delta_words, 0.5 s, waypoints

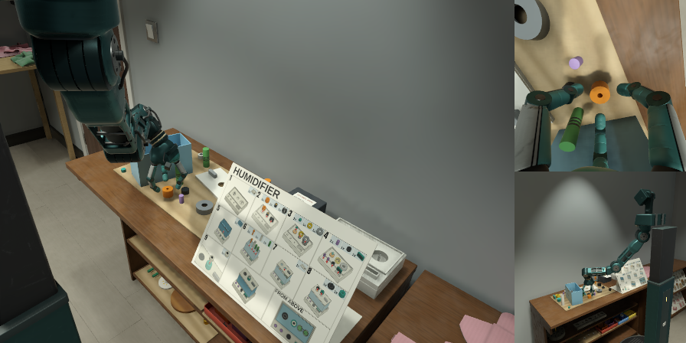R -270 696 1032, 0 100 -1, -98 0 19, 59, tips 0 -38 152, 33 19 153, -33 19 153. Base. Camera 752, 3 52 85, 100 -5 0

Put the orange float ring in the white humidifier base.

R down 10 away 1 tipaway 0 close 11t500505500i495497500m505497500
